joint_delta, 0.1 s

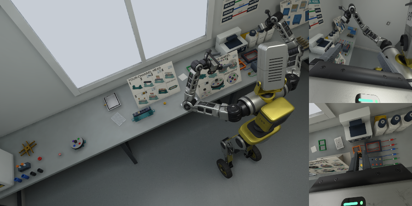R joints 81 55 -39 82 -115 103 17, 547 -409 410, 52 -1 -86, -4 -100 -1, 11. L joints 72 38 -15 108 -56 82 -11, 346 98 559, -5 -97 -25, -100 5 3, 110. Torso joints 455. Base. Camera -398 812 1629, 54 -13 -83, -45 -88 -15

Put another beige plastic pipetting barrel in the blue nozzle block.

R500499499499499499500489 L500500500499500500499500 B511501541
